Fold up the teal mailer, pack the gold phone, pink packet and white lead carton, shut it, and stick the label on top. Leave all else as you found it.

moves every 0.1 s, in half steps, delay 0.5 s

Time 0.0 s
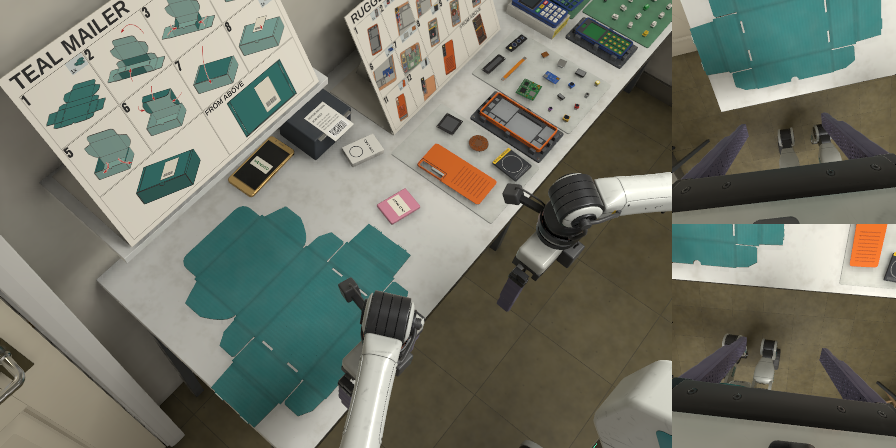C561 R580776373500600500571500570128e653721382 L513783333500600500571500570128e500727260

hold
R500496500 L500496500
R500486500e500486500 L500486500e500486500
R500472500e500472500 L500472500e500472500
R500460500e500462500 L500460500e500462500
R500452500e498458498 L500452500e502458500
R500452500e498458498 L500452500e502456500
R500458500e500460500 L500456500e500458500
R500460500e500460500 L500460500e500460500
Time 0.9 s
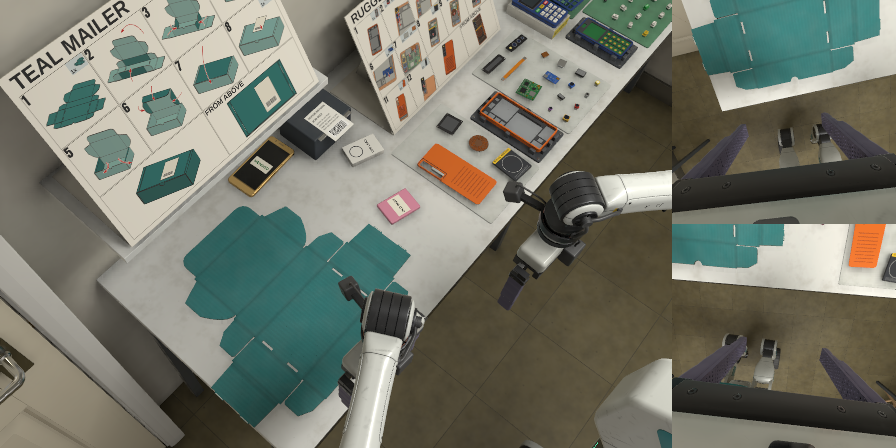C561 R580772373500600500571500570128e653718382 L513780333500600500571500570128e500724260

R500460500e500460500 L500462500e500460500
R500460500e500460500 L500460500e500460500
R500460500e500460500 L500460500e500460500
R500462500e500460500 L500462500e500462500
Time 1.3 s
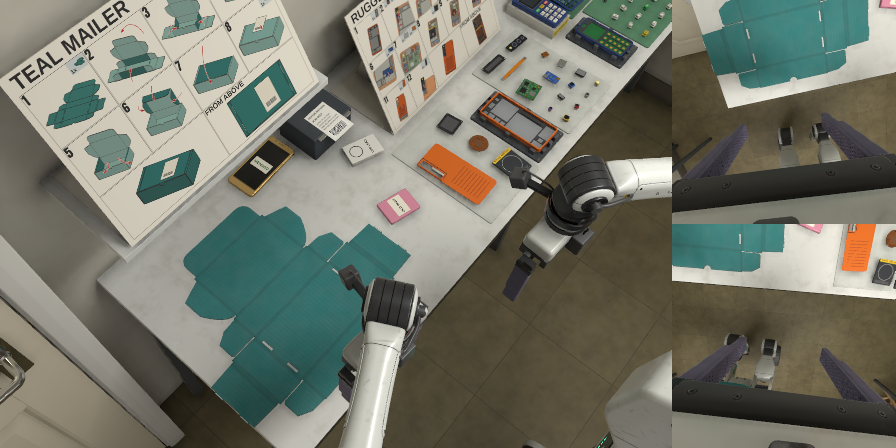C561 R580762373500600500571500570128e653709381 L513770333500600500571500570128e500715260

R500464500e500462500 L500464500e500462500
R500464500e500462502 L500464500e498462500
R500462500e500460502 L500460500e498460500
R500460500e500458500 L500460500e500458500
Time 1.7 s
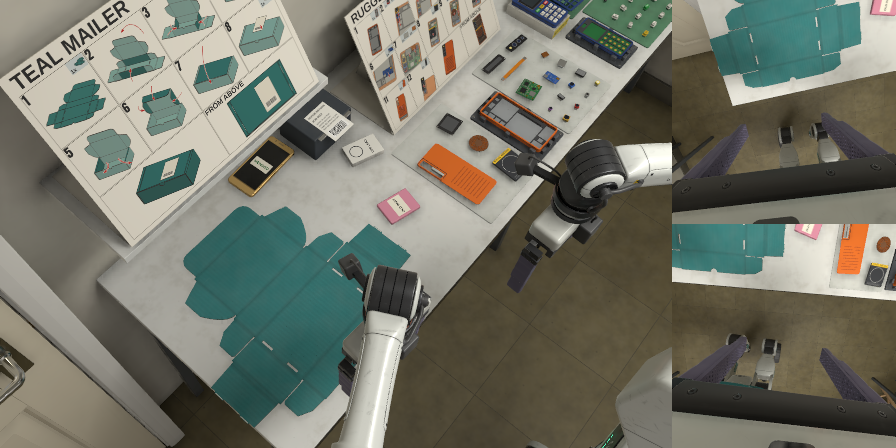C561 R580753373500600500571500570128e653700381 L513761333500600500571500570128e500706260

R500466500e502460500 L500466500e498460500
R500478500e502470502 L500478500e498470500
hold
hold
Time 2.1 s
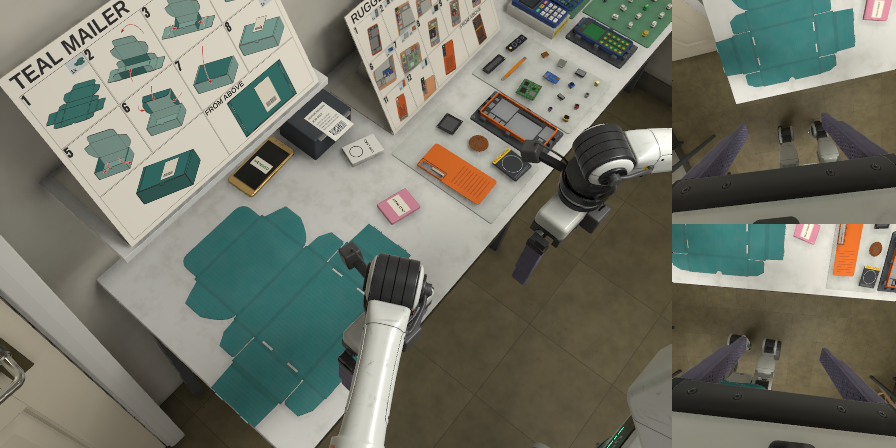C561 R580744373500600500571500570128e653692381 L513751333500600500571500570128e500697260

hold
hold
hold
B501500500
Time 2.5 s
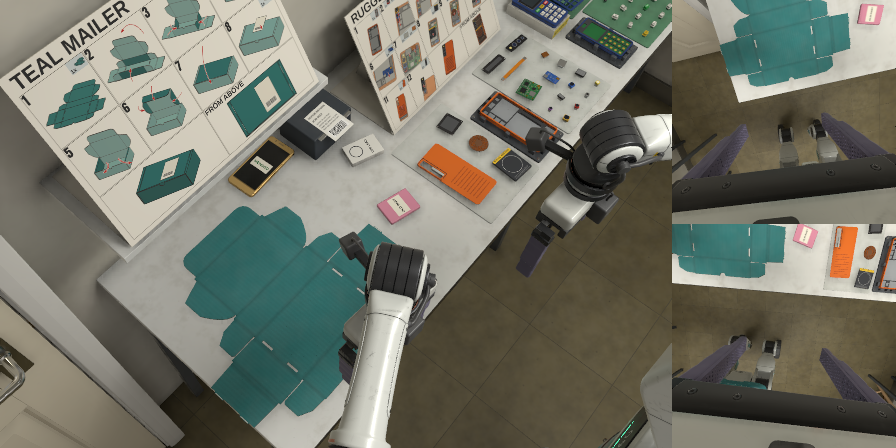C561 R580740373500600500571500570128e653685382 L513748333500600500571500570128e500691260

B509500501
B524500503
B539500505
B550500507
B555500507
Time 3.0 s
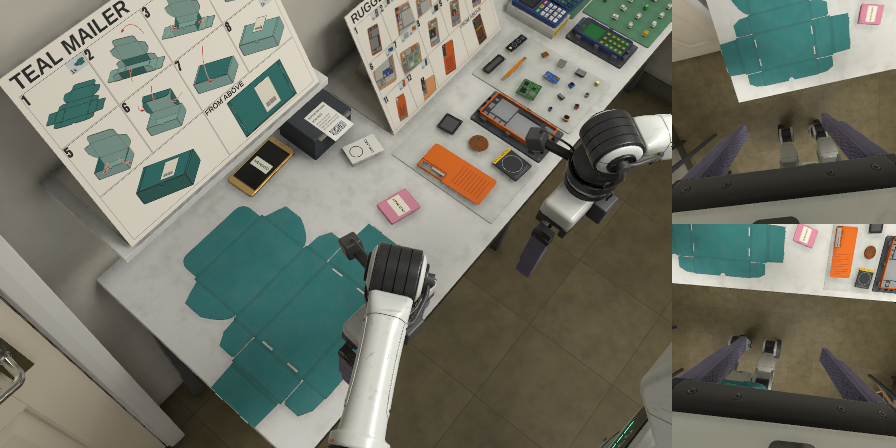C561 R580740373500600500571500570128e653686382 L513748333500600500571500570128e500691260

B556501507
B552501507
B543500506
B530500504
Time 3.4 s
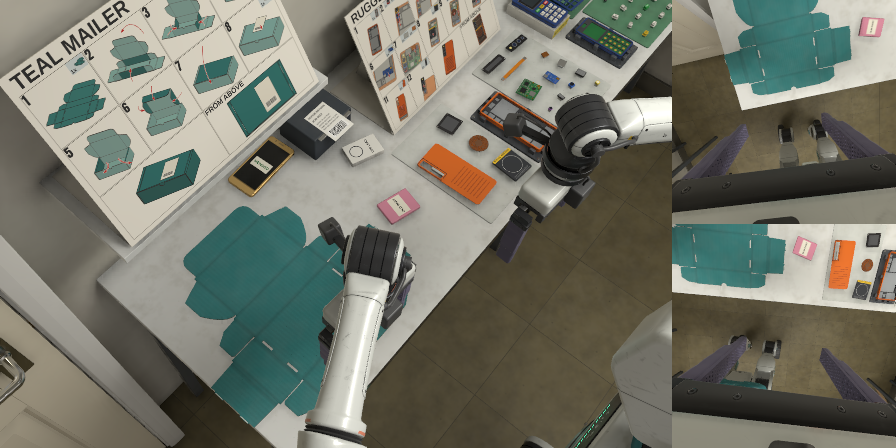C561 R565740385500600500570500572128e641686393 L500748344500600500570500572128e489691269

B514500502
hold
hold
hold
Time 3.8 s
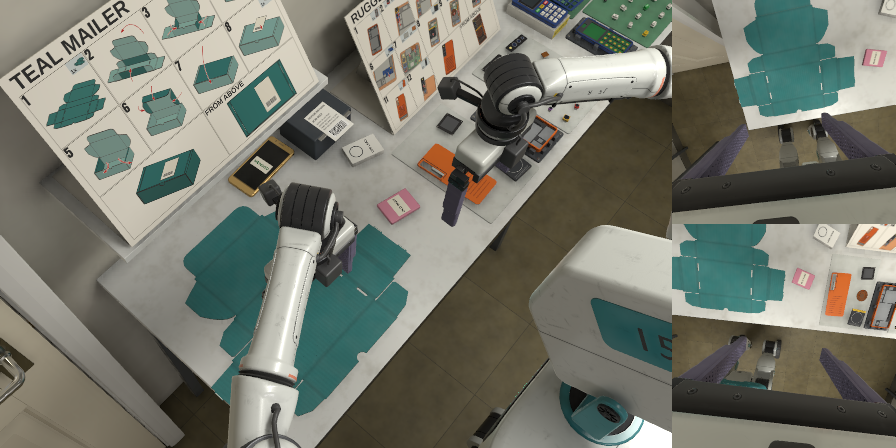C561 R549740398501600500569500573128e622686409 L484748356500600500568500573128e473691282

hold
hold
hold
hold
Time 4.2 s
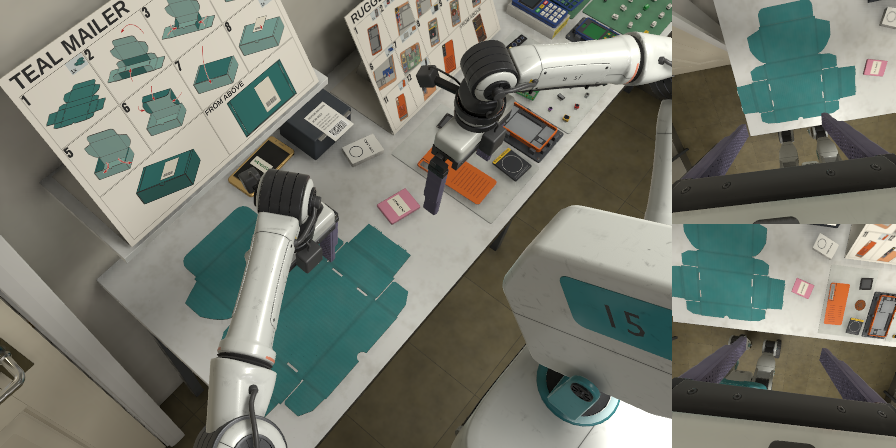C561 R547740400500600500568500573128e619686412 L482747358500600500568500573128e471691284

R498502498
R495506493496500499500
R492514483492502501500
R485522474486504502500
R481528461480506501500e491508505
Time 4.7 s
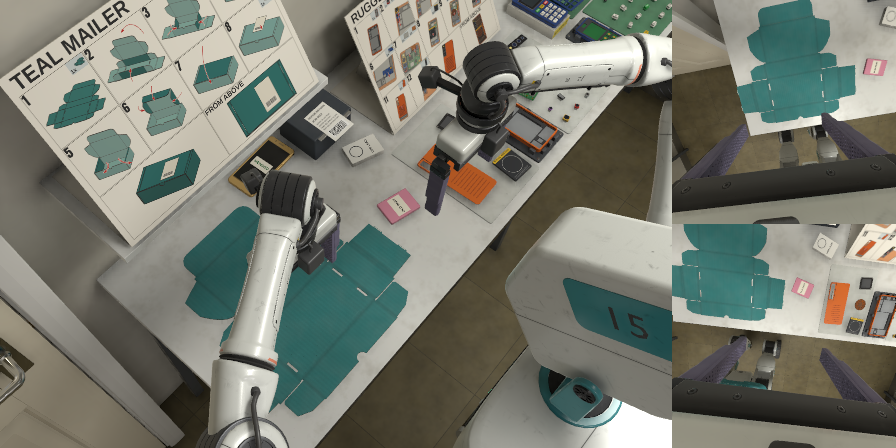C561 R547740400500600500568500573128e620686412 L482748358500600500568500573128e471691284

R476534450473508502500e487508506
R472536440467512502500e485512510
R467540429464514501500e480518511
R462540420458520500500e478524513
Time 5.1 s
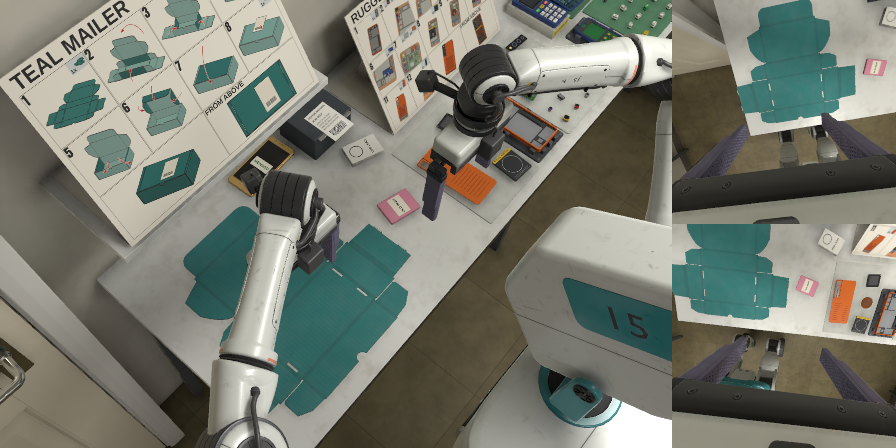C561 R545743397500600494569505572128e618687413 L482748358500600500568500573128e471691284

R459538414452526498500e478528515
R454534409448532495500e476530517
R449530411446538493500e474536517
R441526413443544488500e473542519
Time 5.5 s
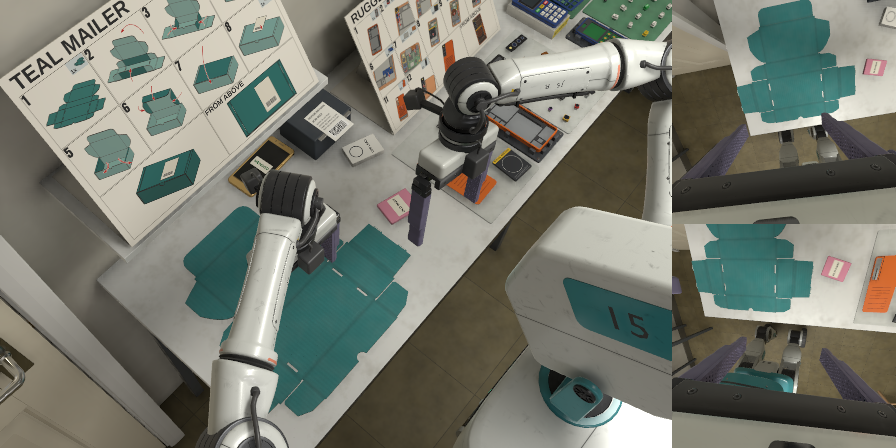C561 R537752381497595468576523561128e615689414 L482748358500600500568500573128e471691284

R436526423442552482500e472542516
R428528436441560474500e474546517
R422538453442566468500e474554517
R421554473443572460500e474556515
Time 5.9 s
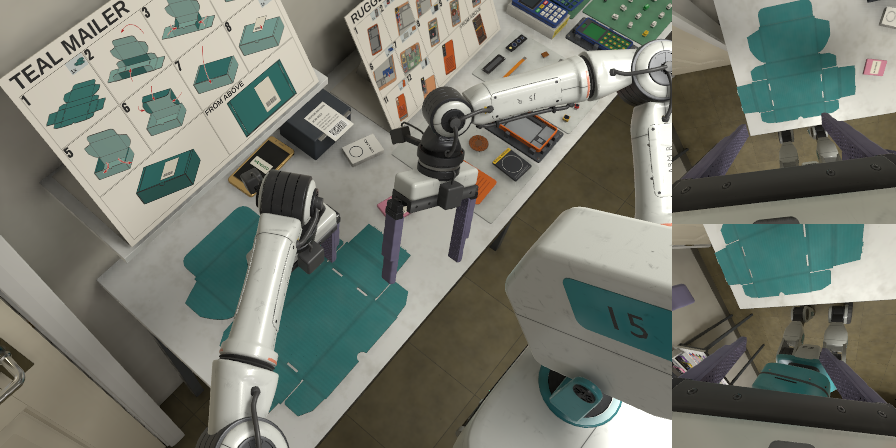C561 R529759364490579440587536533128e609696418 L482748358500600500568500573128e471691284

R422570492446578452500e478558513
R423542504452576451500e481538506
R420486507453568455500e486504498
R420452511455564460500e489480492
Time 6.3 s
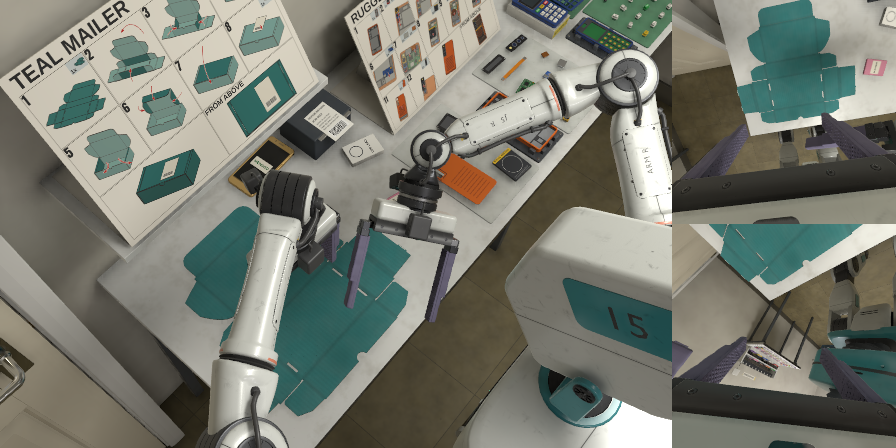C561 R513765350471552419595521479128e602706421 L482748358500600500568500573128e471691284

R427454516455564458500e491472491
R443468521454562453500e489472488
R457484522454560449500
R473502523455560448500
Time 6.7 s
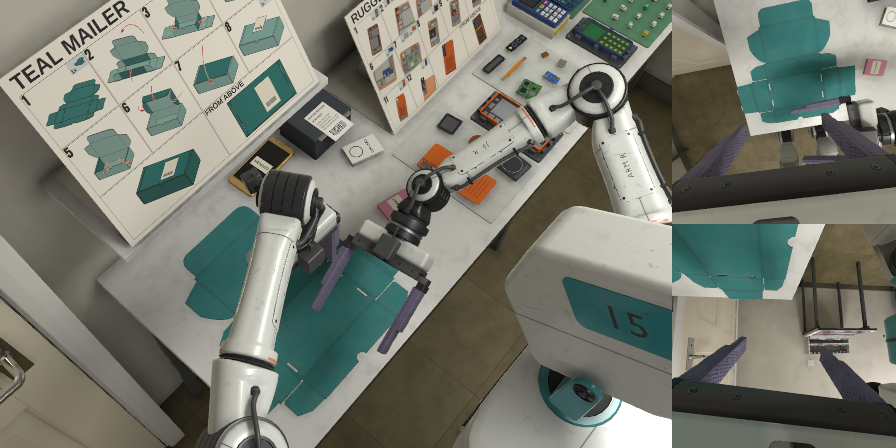C561 R494771350440536428564467430128e597713422 L482747358500600500568500573128e471691284

R487516520455560446500
R506528517457556442500e490472485
R523536509462554440500e488468482
R540544501464554439500
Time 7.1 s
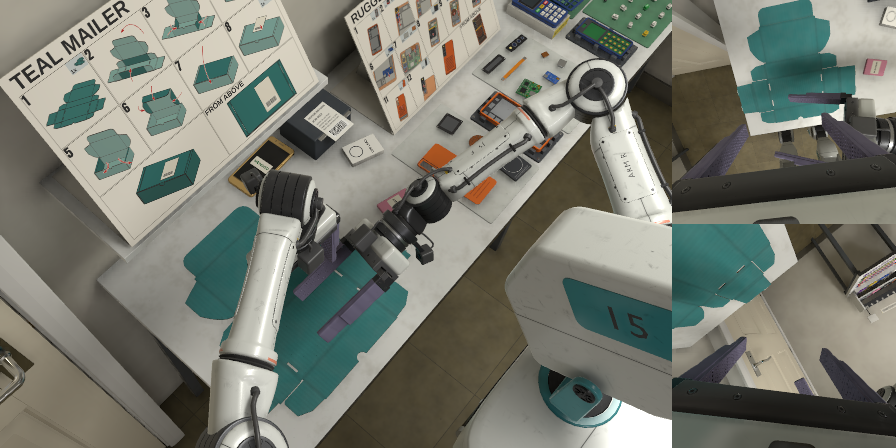C561 R483765354426539445517432429128e594706419 L482748358500600500568500573128e471691284

R555546497466552439500
R571548495470552437500
R586546503477558434500
R601540512483564431500
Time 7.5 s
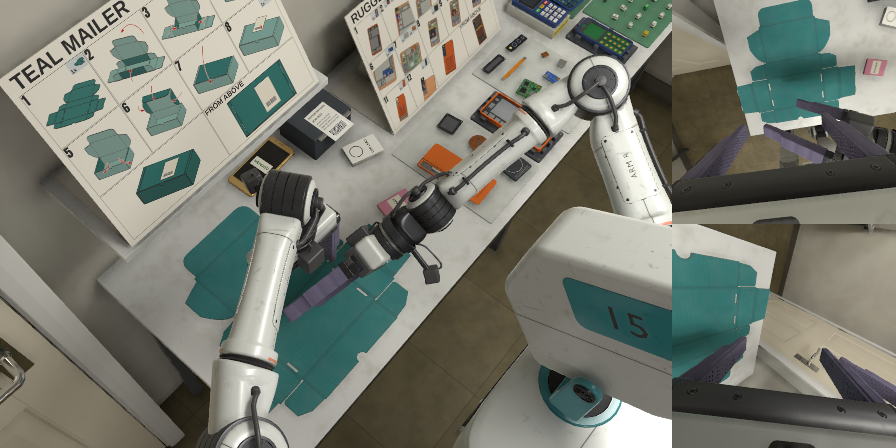C561 R484771357427557463458419459128e592700416 L482748358500600500568500573128e471691284

R611530513487564432500
R618520506491560434500
R621508500496556437500
R622496496500552441500
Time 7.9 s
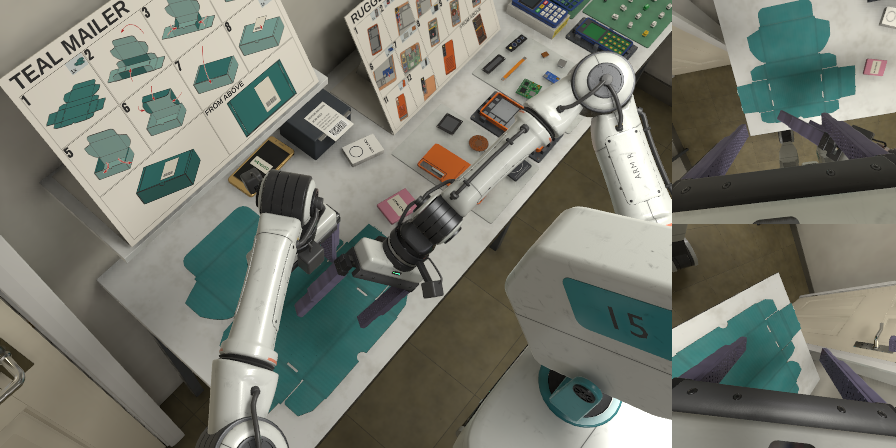C561 R502782357451584476413451509128e591694413 L482748358500600500568500573128e471691284

R607488496503546448500
R554490517506540467500e496500499
R496496542510536487500e496520514
R473502553512534500500e497528520
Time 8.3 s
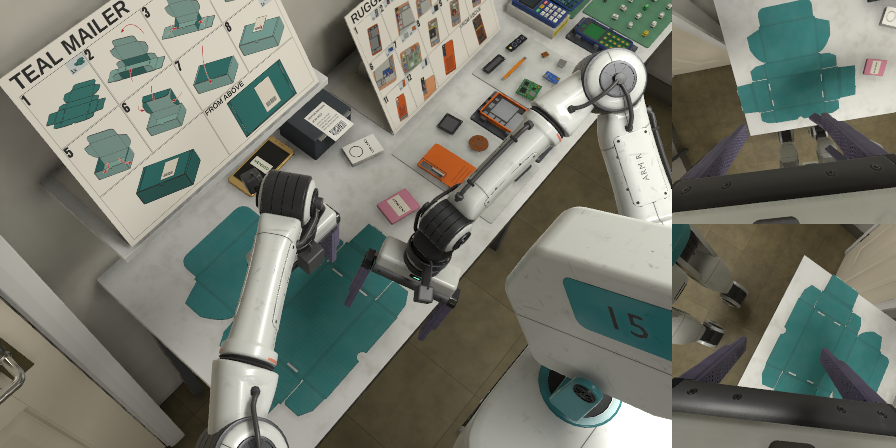C561 R524785359482597485412491547128e591688409 L482748358500600500568500573128e471691284

R473502551512530502500e500524516
R478502543510526503500e500520512
R483502536508520503500e501516510
R486502526506516501500e499512508
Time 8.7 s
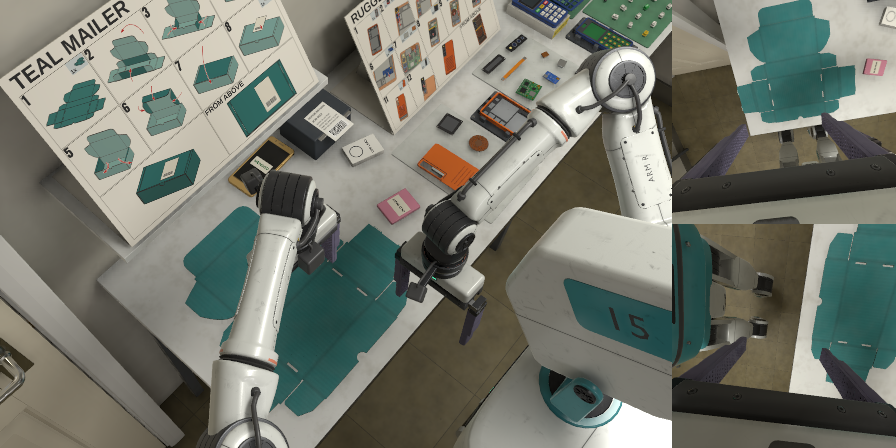C561 R536784364503600492434508575128e592687408 L482748358500600500568500573128e471691284

R491500519504512501500e497508504
R495500509e500504502
R499500504
hold
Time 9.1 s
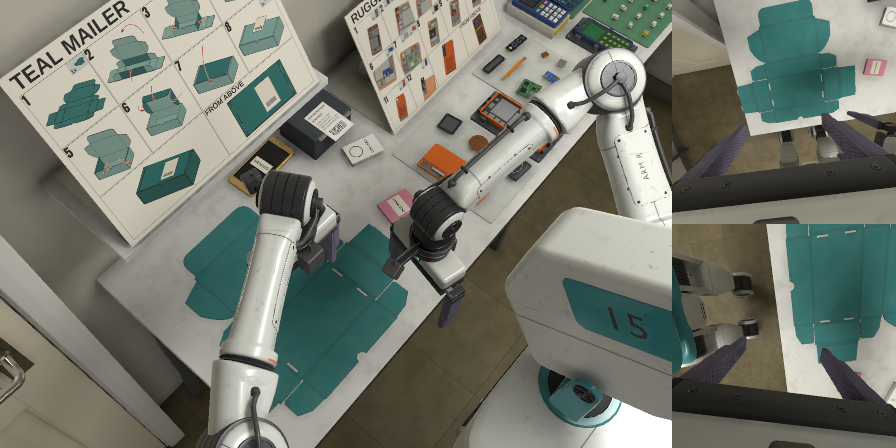C561 R532784373500600498449502586128e592692411 L482747358500600500568500573128e471691284

hold
hold
hold
hold
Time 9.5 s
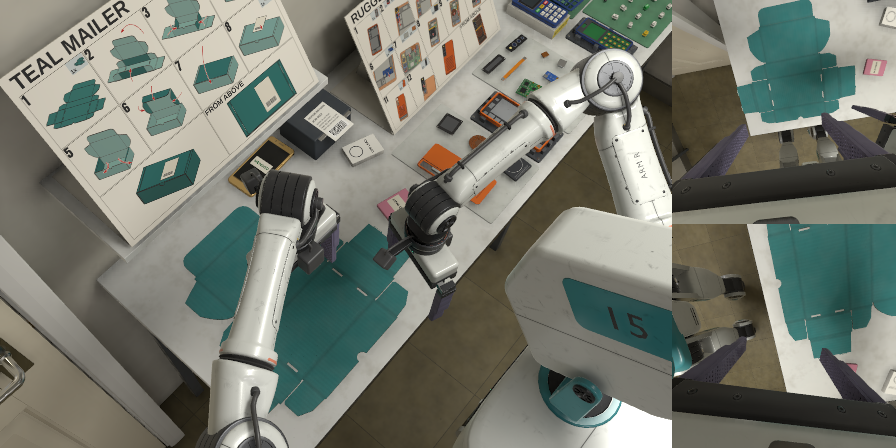C561 R531784374500600500452500588128e592693412 L482748358500600500568500573128e471691284

R500500498
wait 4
L501502504502500498500
L505504509504500499500
L508506513506498497500
L511506520509496495500e498500498
L515508524511496491500e499498496
L518508529513496490500e497500494
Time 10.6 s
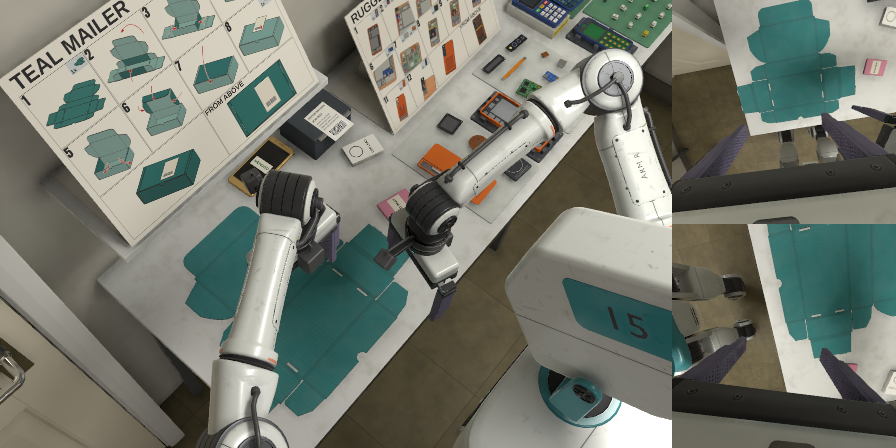C561 R531784374500600500452500588128e592693412 L482748358500600500568500573128e471692284

L522508535517496490500e495504493
L525508540520494489500e495506493
L528506544520492485500e495506491
L530504548522492483500e493506491
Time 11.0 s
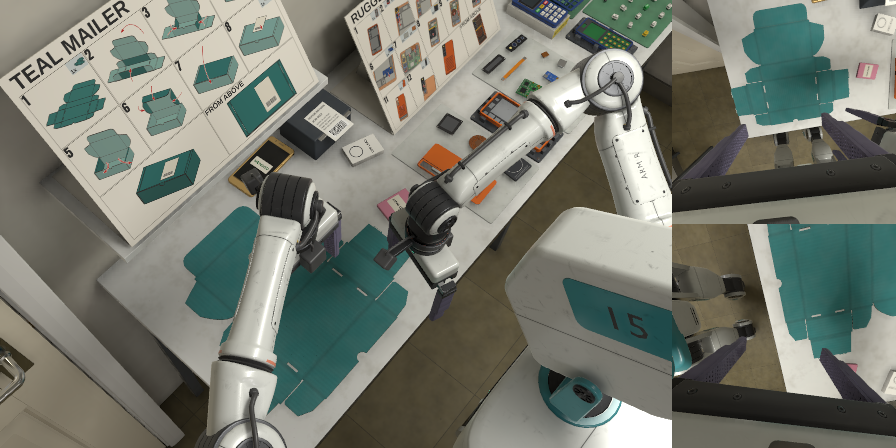C561 R531784374500600500452500588128e592693412 L484749362503600506567494574128e470692284

L532500551525490481500e491508489
L533496553527488477500e492508487
L533490555529486476500e492508487
L535482557529486476500e492508487
